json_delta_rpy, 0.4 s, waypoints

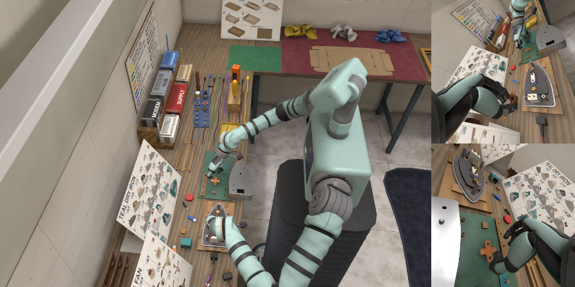R 428 -204 56, -1 0 -100, 71 70 -1, 19, tips 14 17 90, 14 62 92, 5 36 62. L 386 174 203, 0 0 -100, -65 76 0, 10, tips 13 -27 105, 20 -50 105, 6 -50 106. Base. Camera 275 881 1487, 9 -67 -74, -99 -12 -1

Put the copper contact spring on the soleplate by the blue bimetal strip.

{"right": {"position": {"x": 2.7, "y": -1.2, "z": -48.1}, "rotation": {"roll": -0.2, "pitch": -0.4, "yaw": 0.0}, "thumb": {"thumb_x": -0.1, "thumb_y": -0.2, "thumb_z": 0.0}, "index": {"index_x": -0.3, "index_y": 0.0, "index_z": 0.0}, "middle": {"middle_x": 0.0, "middle_y": 0.0, "middle_z": 0.1}}, "left": {"position": {"x": -0.2, "y": 0.0, "z": 0.1}, "grip": 0.00, "thumb": {"thumb_x": 0.6, "thumb_y": -18.9, "thumb_z": -7.0}, "index": {"index_x": -1.5, "index_y": 8.0, "index_z": -2.7}, "middle": {"middle_x": -1.2, "middle_y": 10.9, "middle_z": -5.0}}, "base": {"forward": 0.0, "left": -0.1, "turn_left": 0.0}}
